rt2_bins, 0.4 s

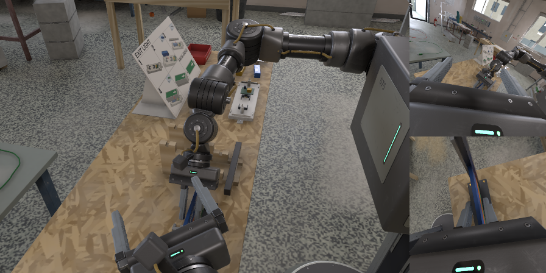R 533 136 935, 5 60 -80, 100 -8 0, 25. L 531 329 1205, 50 -86 -7, -84 -50 19, 110. Base. Camera 417 625 1570, 12 -77 -62, -99 -15 -1

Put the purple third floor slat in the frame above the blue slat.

0 128 124 173 128 128 128 197 128 128 128 128 128 128 0 128 128 128
